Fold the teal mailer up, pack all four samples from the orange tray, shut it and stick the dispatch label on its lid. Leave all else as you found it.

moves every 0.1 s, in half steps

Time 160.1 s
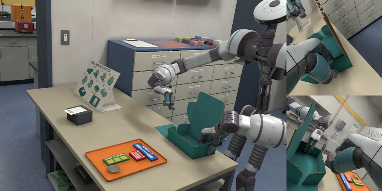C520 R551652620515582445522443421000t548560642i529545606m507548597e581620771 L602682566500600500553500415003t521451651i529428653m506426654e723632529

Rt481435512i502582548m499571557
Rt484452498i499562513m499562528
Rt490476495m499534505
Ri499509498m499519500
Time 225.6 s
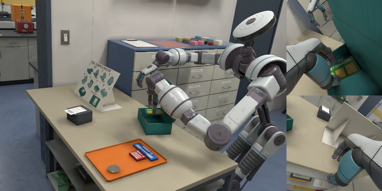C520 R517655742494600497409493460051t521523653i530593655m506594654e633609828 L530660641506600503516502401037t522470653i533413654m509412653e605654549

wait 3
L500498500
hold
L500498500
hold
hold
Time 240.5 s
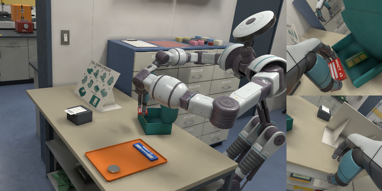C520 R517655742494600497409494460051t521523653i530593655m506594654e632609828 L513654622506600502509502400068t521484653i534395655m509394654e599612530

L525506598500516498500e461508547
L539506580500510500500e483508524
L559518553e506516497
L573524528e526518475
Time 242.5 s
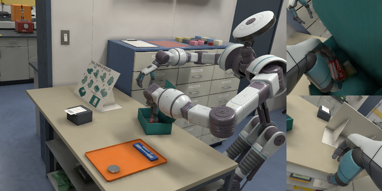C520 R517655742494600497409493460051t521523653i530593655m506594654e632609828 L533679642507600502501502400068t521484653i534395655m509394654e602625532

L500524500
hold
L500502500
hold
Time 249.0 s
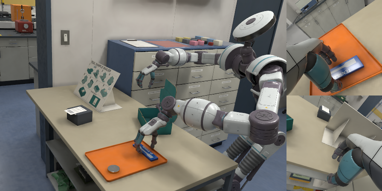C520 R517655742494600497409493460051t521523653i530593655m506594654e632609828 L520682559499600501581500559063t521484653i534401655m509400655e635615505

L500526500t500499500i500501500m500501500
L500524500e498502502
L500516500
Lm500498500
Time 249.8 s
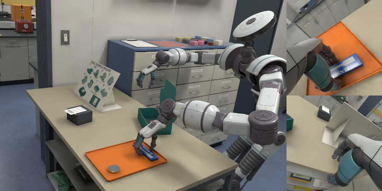C520 R518655742494600497409493460051t521523653i530593655m506594654e632609828 L520685559499600502581500559059t521482653i534402655m509403654e635615505

hold
Lt500495500i500505500m500505500
Li500505500m500505500
Li500505500m500505500
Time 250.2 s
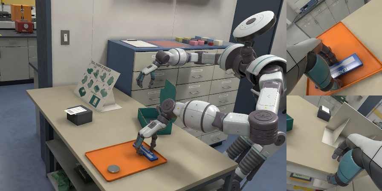C520 R518655743494600497409493460051t521523653i530593655m506594654e632609828 L520685560499600502581500559053t521481653i533409655m509406654e635615505

Lt501495500i500505500m500505500
Lt501494500i500501500m500504500
Lm500504500
Li500499500m500504500
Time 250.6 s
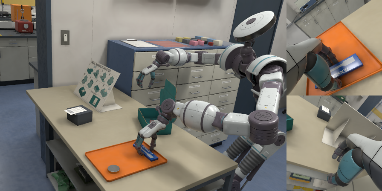C520 R518655742494600497409493460051t521523653i530593655m506594654e632609828 L520685560499600502581500559049t521481653i534411655m509411654e635615505

Lt501493500m500499500
hold
Lt501493500
Lt501492500
hold
Lt501492500
Lt501491499
Li500501500
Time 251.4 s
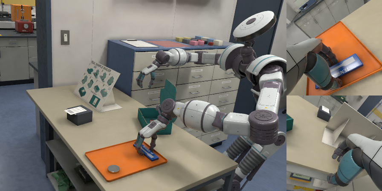C520 R518655743494600497409493460051t521523653i530593655m506594654e632609828 L520685560499600502581499559047t521478654i534410655m509410654e635615505

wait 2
Lt501498500
Lt501485498i499507499m500506499
Lt503471493i499514497m499512497
Lt504459487i498519495m499517494
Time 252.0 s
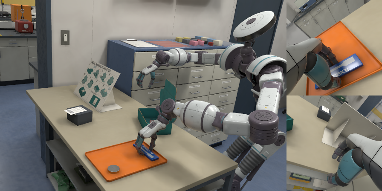C520 R518655743494600497409493460051t521523653i530593655m506594654e632609828 L520685560499600502581499559040t521474653i533413654m509413654e635615505

L499514496t504461488
L501508496t504461487i498518495m499517494
L501500496t504461488
L500480498
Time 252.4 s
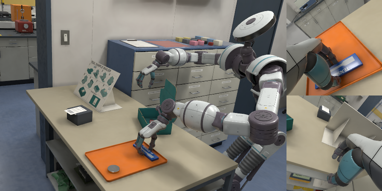C520 R517655742494600497409493460051t521523653i530593655m506594654e633609828 L520685560499600502581499559039t521472653i533414654m509413654e635615505

L500458498
L500434500
L499422504
L500424516500504498500e490470499
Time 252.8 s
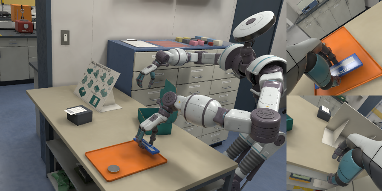C520 R517655742494600497409493460051t521523653i530593655m506594654e632609828 L520673559498600501581501559038t521472653i533414654m509413654e636612504

L499438534503508494500e481472503
L495446562505516491500e466480513
L494450586508522487500e450488523
L494454604510524483500e439490532
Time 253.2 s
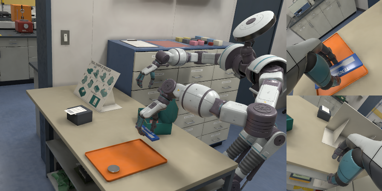C520 R517655742494600497409494460051t521523653i530593655m506594654e632609828 L520661572505600505587494550038t521472653i533414654m509413654e629607506

L495462612510526483500e434492539
L494472616510528483500e431498545
L494484616513528482500e431502549
L491492612513528482500e432502551
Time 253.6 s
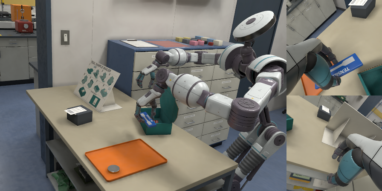C520 R517656742494600497409494460051t521523653i530593655m506594654e632609828 L519655597519598510593479530038t521472653i533414654m509413654e614606516

L487496607512528484500
L485502607512528484500
L483502607512528484500
L489502606510526483500e438508568
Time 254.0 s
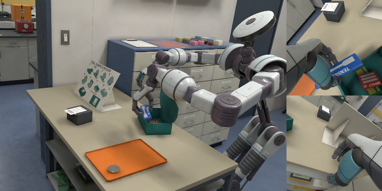C520 R517655742494600497409494460051t521523653i530593655m506594654e632609828 L517654617532594513594466511038t521472653i533413654m509413654e599609529

L500506603510522485500e447508563
L518506587507514493500e465510546
L538508564505506497500e487512522
L559516539502502500500e506516497
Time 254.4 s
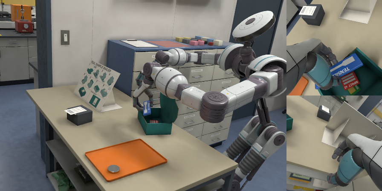C520 R517656743494600497409494460051t521523653i530593655m506594654e632609828 L520656639542590513591458495038t521472653i533413654m509413654e591610539

L570524520e519520482
L562524507e521518479
L542514500t503462487e517508482
L522510501
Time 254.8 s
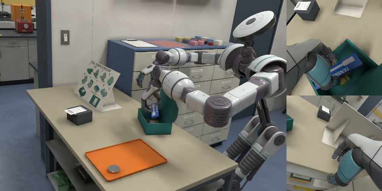C520 R517655742494600497409493460051t521523653i530593655m506594654e633609828 L532660642541590513591459495038t521472653i533413654m509413654e595614535

L506504501
hold
L500498498500500498500
L500498498
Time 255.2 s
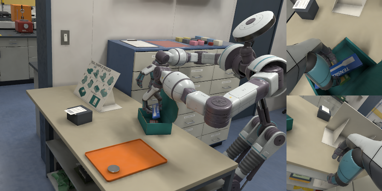C520 R517655742494600497409493460051t521523653i530593655m506594654e632609828 L533661642542590513591458495038t520472653i533413654m509413654e595614535

L500502500
L504520503
L506538501
L506548501
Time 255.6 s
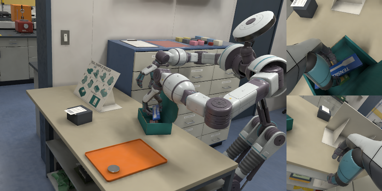C520 R517655742494600497409493460051t521523653i530593655m506594654e632609828 L534664642543590513590458495038t520472653i533413654m509413654e596616535

L506548501
L504540501
L502530500
L500524500
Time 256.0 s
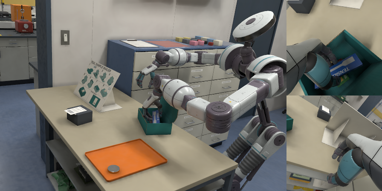C520 R517655742494600497409493460051t521523653i530593655m506594654e632609828 L535674642543590513590458495038t520472653i533413654m509413654e598621535

L500522500e502504500
L498514498
hold
hold
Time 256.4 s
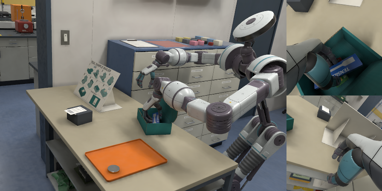C520 R517655742494600497409493460051t521523653i530593655m506594654e633609828 L535677642542590513591458495038t520472653i533414654m509413653e598622535

hold
L500504500t502471492i499514497m500513496
Lt501490498i500505499m500504499
Lt500501500i500499500m500499500
L498502500
Lt500499500i500499500m500498500
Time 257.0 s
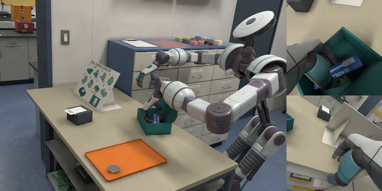C520 R517655742494600497409493460051t521523653i530593655m506594654e632609828 L535677642542590513591459495042t521475653i533413654m509414653e598622535

Lt500499500i500499500
Lt500503500i500496500m500495501
Lt500507500i500493500m500489501
Lt500508500i500488500m500484501
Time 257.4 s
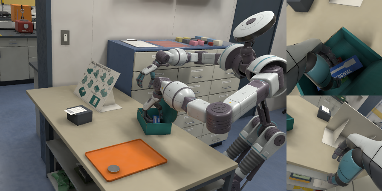C520 R517655742494600497409493460051t521523653i530593655m506594654e632609828 L535677642542590513591458495048t521478653i533410654m509411653e598622535

Lt501505500i501488501m500482502
Li501488500m500483502
Li501490500m500485502
Li501492500m500486502
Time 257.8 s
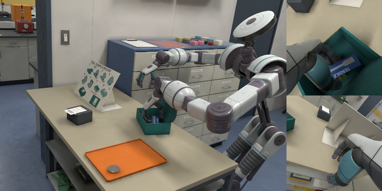C520 R518655742494600497409493460051t521523653i530593655m506594654e633609828 L535676643541590513591459495060t521482653i534401654m509403653e598621535

L498510498
L498508498m501487502
L498504498
L496496497i500496501m501487503
L494474497i500498501
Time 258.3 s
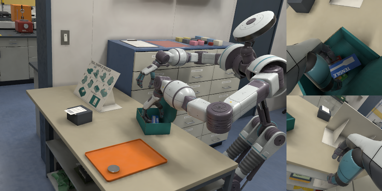C520 R518655742494600497409493460051t521523653i530593655m506594654e632609828 L535675642542590513591459495064t522482653i534396655m509398654e598621535

L492452499500498498500i500503500
L490436499i500506500m499503500
L486434498i500506500m499511499e485464504
L462440497m499512498e480462511
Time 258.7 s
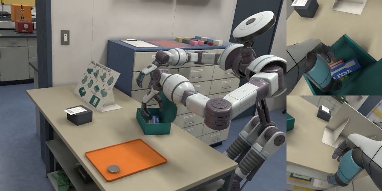C520 R517655742494600497409493460051t521523653i530593655m506594654e632609828 L532663642542590514591458496064t522482653i534401655m509394656e596615535

L442452494m500508499
L430464484
L429476472
L439486447499500504500
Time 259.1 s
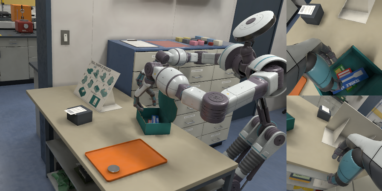C520 R517656742494600497409494460051t521523653i530593655m506594654e632609828 L519654638543589514590457496059t522482653i534403655m509402655e591610539

L454496423499504506500
L463500400501508510500e535492454
L468502384500510512500e544490444
L470502379500510514500e550494442
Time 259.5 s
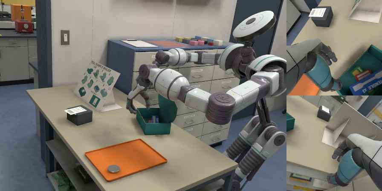C520 R517655742494600497409493460051t521523653i530593655m506594654e633609828 L510654621539591512592462492059t522482653i534403655m509402655e598608531

L473502377500512516500e554498443
L475500377500514516500e556498447
L479504378498514516500e553500453
L476502380498512514500e550500459
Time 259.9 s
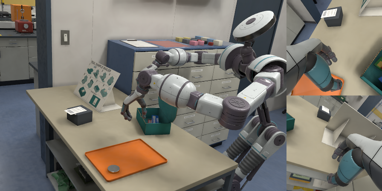C520 R517655742494600497409493460051t521523653i530593655m506594654e633609828 L504655591528596507595474482059t522482653i534403655m509402655e609608520

L474504381500512514500e543500466
L472506385500510514500e538500471
L473510389498510512500
L472512393498510512500
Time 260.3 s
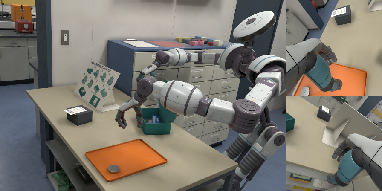C520 R517655742494600497409493460051t521523653i530593655m506594654e633609828 L498656566519598505595483474059t522482653i534403655m509402655e618608514

L470514393500510512500
L472520395500510512500
L472522395498510512500e511506493
L472524395498510512500e506502497
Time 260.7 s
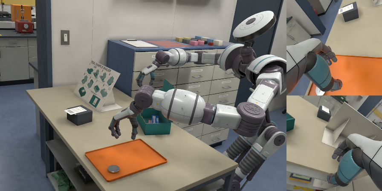C520 R517655742494600497409493460051t521523653i530593655m506594654e633609828 L492660543511599504594491466059t522482653i534403655m509402655e621610512

L472526395498510512500
L473526401498508512500
L478526414499508510500
L483520433499506508500
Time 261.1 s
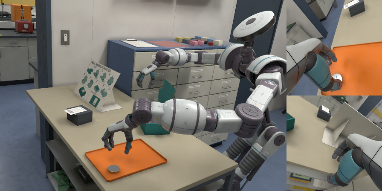C520 R517655742494600497409493460051t521523653i530593655m506594654e633609828 L486665522503600503591498460059t522482653i534403655m509402655e619613514

L486514454497504506500
L493508477497502504500
L499502494
hold
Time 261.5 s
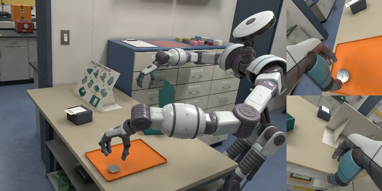C520 R517655742494600497409493460051t521523653i530593655m506594654e632609828 L484667515501600502591500458059t522482653i534403655m509402655e617614515

hold
hold
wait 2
L498498500
hold
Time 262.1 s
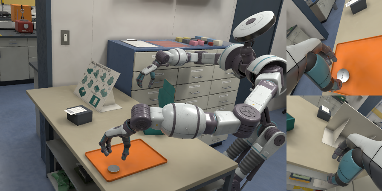C520 R517655742494600497409493460051t521523653i530593655m506594654e632609828 L484667515500600502591500458059t522482653i534403655m509402655e617614515

hold
hold
L498520500t500504500i500496500m500496500
L496540499t500506500i500493500m500493500
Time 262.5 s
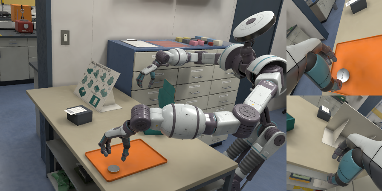C520 R517655742494600497409493460051t521523653i530593655m506594654e632609828 L484670515501600502591500458063t521484653i534401655m509400655e617614515

L494554499t500506500
L494552497e493514509
L498544498
L500532498
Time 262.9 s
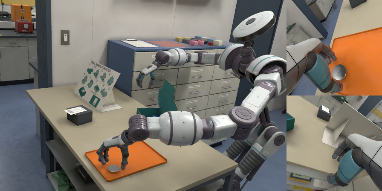C520 R517656742494600497409494460051t521523653i530593655m506594654e632609828 L483679515501600502591500458072t521488653i534396655m509396655e616618518

L500528502
L500528502
L500528500
L500524498
